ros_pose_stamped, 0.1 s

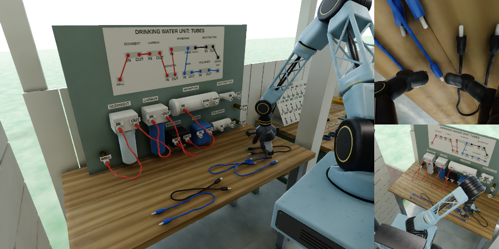R 499 -320 29, -9 -9 -99, 74 -67 0, 26, tips 0 -26 158, 30 124 158, 0 23 160, -30 125 157. Base. Camera 8 627 636, 71 -58 -39, -64 -76 -3
pose: {position: {x: 0.4986, y: -0.3204, z: 0.0287}, orientation: {x: 0.912, y: 0.406, z: -0.058, w: 0.024}}
gripper: {position: 0.0260}
thumb: {thumb_x: 0.0000, thumb_y: -0.0259, thumb_z: 0.1577}
index: {index_x: 0.0303, index_y: 0.1235, index_z: 0.1581}
middle: {middle_x: 0.0000, middle_y: 0.0234, middle_z: 0.1601}
ring: {ring_x: -0.0303, ring_y: 0.1249, ring_z: 0.1566}
base: {forward: 0.0000, left: 0.0000, turn_left: 0.000}

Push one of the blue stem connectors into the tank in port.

pose: {position: {x: 0.4989, y: -0.3185, z: 0.0086}, orientation: {x: 0.917, y: 0.395, z: -0.056, w: 0.023}}
gripper: {position: 0.0259}
index: {index_x: 0.0303, index_y: 0.1246, index_z: 0.1571}
middle: {middle_x: 0.0000, middle_y: 0.0237, middle_z: 0.1602}
ring: {ring_x: -0.0303, ring_y: 0.1248, ring_z: 0.1566}
base: {forward: -0.0001, left: 0.0000, turn_left: 0.000}
